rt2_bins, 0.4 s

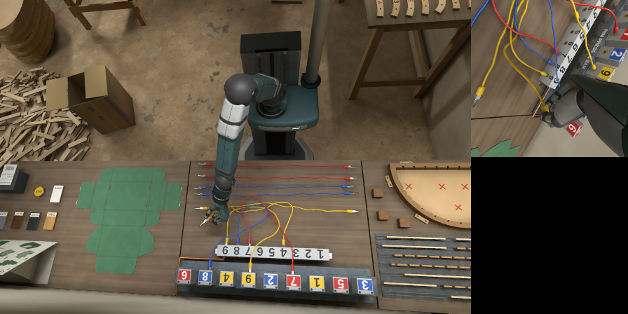R 546 -259 168, 26 -77 -58, 63 59 -51, 3, tips 12 33 124, 17 57 125, 6 45 63. Base. Camera 755 30 1388, -37 -14 -92, -5 99 -14

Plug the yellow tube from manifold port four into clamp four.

0 153 157 136 112 151 177 255 129 135 125 129 122 125 128 128 128 128 128 128
